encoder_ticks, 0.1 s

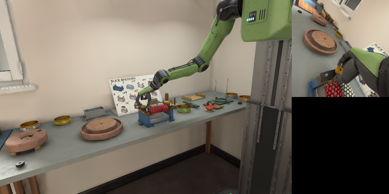R joints -9 38 93 -57 57, 430 -472 126, 4 -12 -99, 73 -67 11, 30, tips 16 24 124, 23 70 125, 5 69 125, -10 41 62. Torso joints 893. Base. Camera 829 452 438, -40 -88 -25, -90 42 -5
1943,2482,3103,1399,2693,30,16,24,124,23,70,125,5,69,125,-10,41,62,893,0,0,2048

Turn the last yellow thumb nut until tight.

1943,2482,3104,1400,2694,29,15,26,124,23,68,125,6,67,125,-10,41,64,893,0,0,2048
